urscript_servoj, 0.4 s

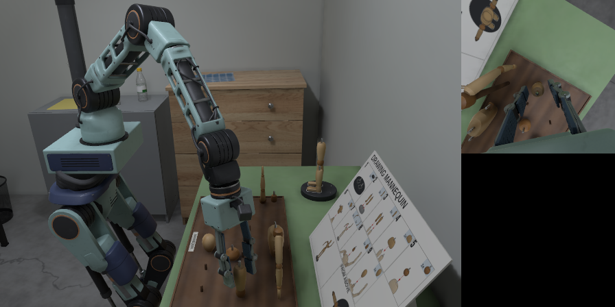R joints 36 52 -12 84 16 35 -10, 478 -431 77, 13 -12 -98, -70 -71 0, 51. Torso joints 384. Base. Camera 531 -1087 630, -8 92 -38, 100 7 -4
servoj([0.6257, 0.9060, -0.2108, 1.4673, 0.2758, 0.6173, -0.1745])
rq_move(160)
set_torso([0.384])
set_base([0.000, 0.000, 0.0000])

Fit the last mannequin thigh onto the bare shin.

servoj([0.6144, 0.9093, -0.2303, 1.4649, 0.3037, 0.6222, -0.2003])
rq_move(246)
